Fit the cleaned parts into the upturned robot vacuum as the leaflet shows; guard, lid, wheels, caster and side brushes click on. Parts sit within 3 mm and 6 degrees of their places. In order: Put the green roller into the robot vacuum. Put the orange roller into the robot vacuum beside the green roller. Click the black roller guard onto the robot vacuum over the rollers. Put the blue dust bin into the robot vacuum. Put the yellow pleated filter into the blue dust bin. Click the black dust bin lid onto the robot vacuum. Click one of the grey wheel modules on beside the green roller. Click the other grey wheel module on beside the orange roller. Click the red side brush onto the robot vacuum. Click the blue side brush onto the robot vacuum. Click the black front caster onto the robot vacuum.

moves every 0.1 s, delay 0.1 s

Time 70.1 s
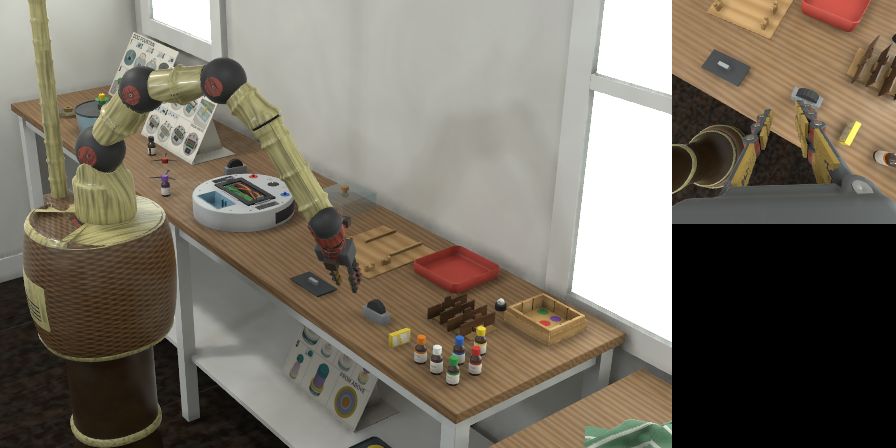C524 R510809838524582553591501458037e432671824

R529506481508517493500
R529507481508517493500
R530507481507517493500
R531508481507516492500
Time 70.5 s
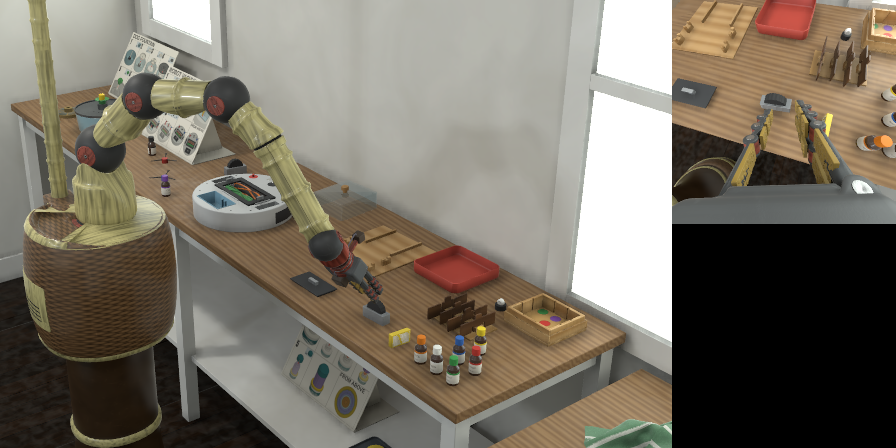C524 R524812829543572554578501437037e434680818

R530509482507516492500
R527509483506516492500
R524507485504514493500
R516505489503511494500
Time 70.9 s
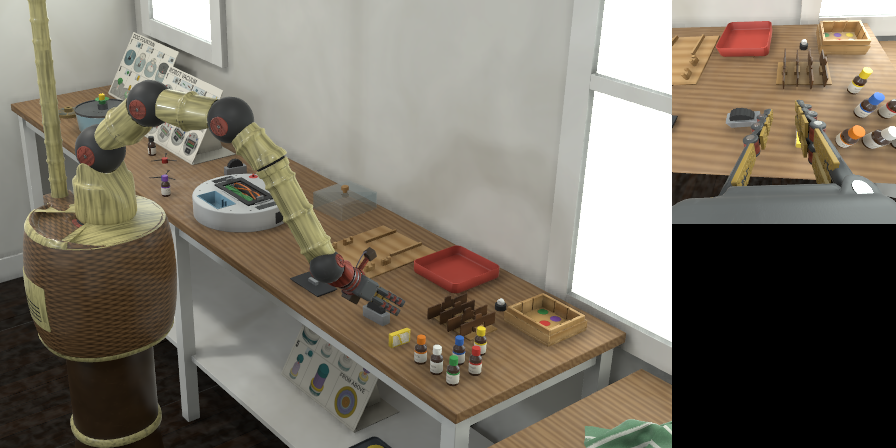C524 R538817821564560548560501420037e436691815

R509503494502507496500
R504500498
hold
R498499501
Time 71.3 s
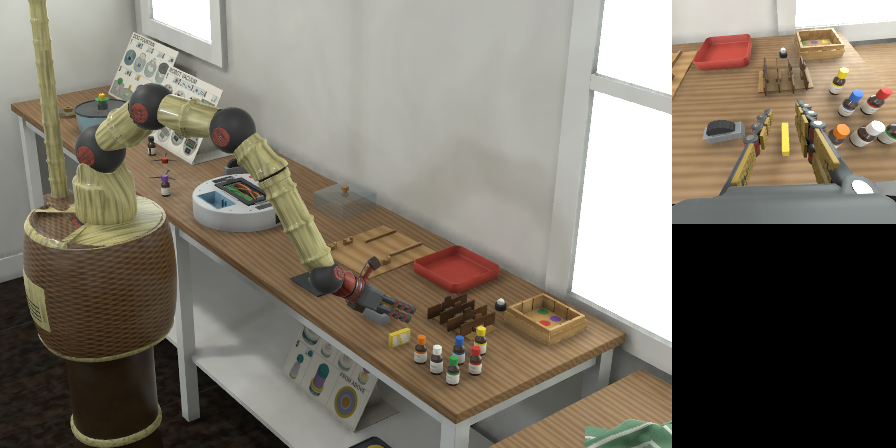C524 R541818819568557545555500416037e437694815

hold
R498499501
R498503501
R498509500
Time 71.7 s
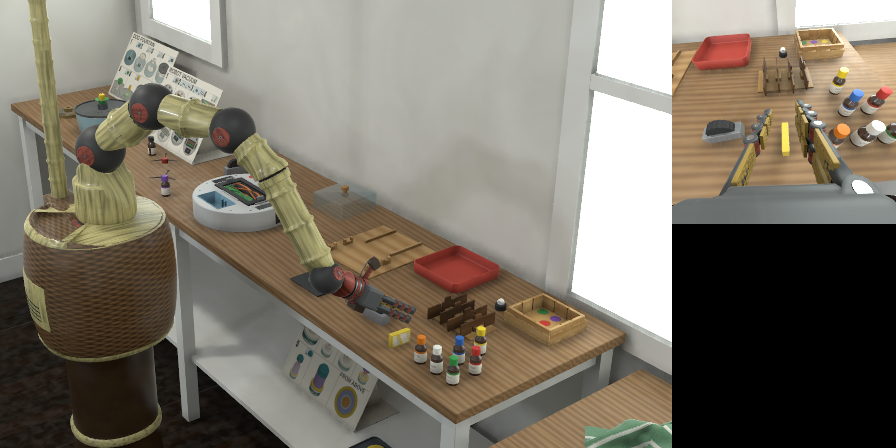C524 R541819819568557545555500416037e437694815

R497517500500501500500
R497522499
R497523500
R498520500
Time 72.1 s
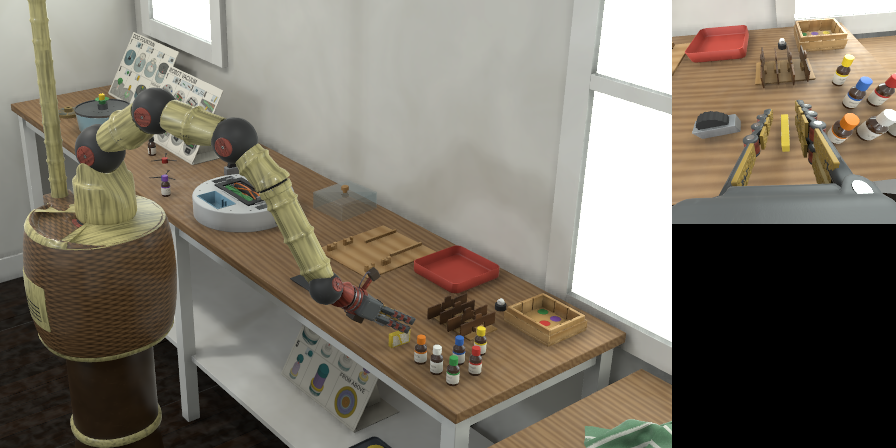C524 R541829818569558545554501416037e438702814

R498513500
R498506500
R498500500
hold
